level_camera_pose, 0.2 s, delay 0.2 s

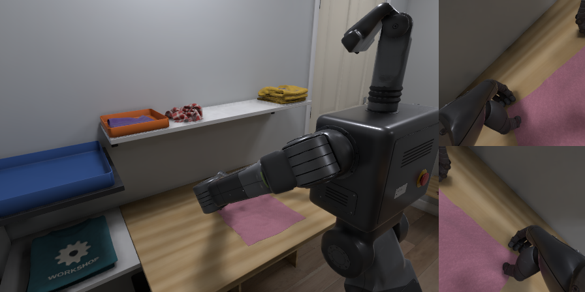R 191 698 1167, -1 100 1, -63 -1 78, 35, tips 14 22 124, 21 72 125, 4 71 125, -13 72 122, -28 74 109. L -36 698 1033, 0 100 2, 39 2 -92, 33, tips 15 -23 124, 21 -71 125, 4 -71 125, -13 -72 122, -27 -74 109. Base. Camera 1493, -2 35 94, 100 5 0
R548675542499600501437499578035t500500500i500500500m500500500r500500500l500500500 L491674508500600502539502408033t500500500i500500500m500500500r500500500l500500500 B500500500

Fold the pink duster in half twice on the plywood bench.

R548676541499600501437499578028t501505500i500497500m500498500r500495500l500496500 L491676508499600502539502408025t501495500i500503500m500503500r500505500l500505500
